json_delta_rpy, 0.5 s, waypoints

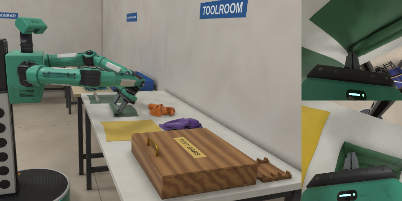R 588 -301 883, -49 4 -87, -34 91 23, 2. L 598 -88 882, -50 3 -87, -61 -72 33, 2. Base. Camera 200 -1978 1378, 32 92 -24, 95 -32 4

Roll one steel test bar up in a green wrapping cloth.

{"right": {"position": {"x": 0.2, "y": -0.4, "z": 0.0}, "rotation": {"roll": 0.0, "pitch": -0.1, "yaw": 0.0}, "grip": 0.15}, "left": {"position": {"x": -0.1, "y": -0.2, "z": -0.4}, "rotation": {"roll": 0.0, "pitch": -0.1, "yaw": 0.0}, "grip": 0.15}, "base": {"forward": 0.0, "left": 0.3, "turn_left": 0.0}}
